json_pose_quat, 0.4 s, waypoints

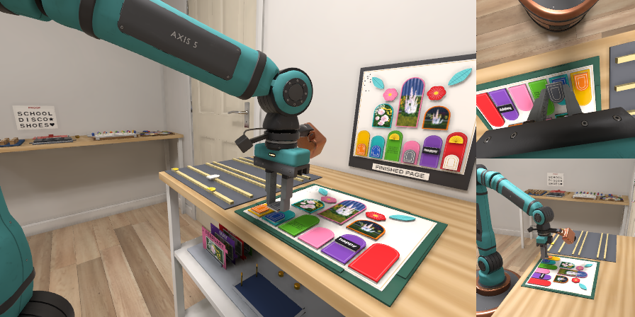R 336 -408 51, 1 0 -100, 58 82 1, 29. Base. Camera -111 -457 249, 93 29 -23, 30 -96 1
{"arm": {"position": [0.336, -0.408, 0.051], "rotation": [0.005, 0.302, 0.953, 0.004], "gripper": 0.029}, "base": [0.000, 0.000, 0.000]}

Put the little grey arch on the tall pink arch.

{"arm": {"position": [0.291, -0.483, 0.040], "rotation": [0.000, 0.298, 0.955, 0.000], "gripper": 0.023}}
